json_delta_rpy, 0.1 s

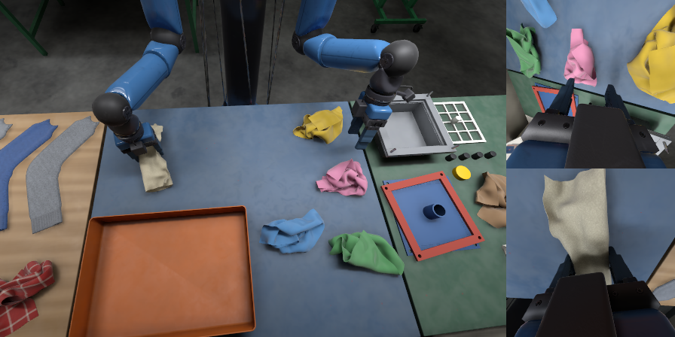R 417 -285 40, 0 0 -100, 37 -93 0, 61. L 395 348 143, 34 -1 -94, -94 1 -34, 59. Base. Camera 738 10 704, -39 5 -92, 0 100 6

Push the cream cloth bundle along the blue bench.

{"right": {"position": {"x": 0.3, "y": -9.5, "z": 0.3}, "rotation": {"roll": 0.0, "pitch": -0.5, "yaw": -2.0}, "grip": 0.62}}
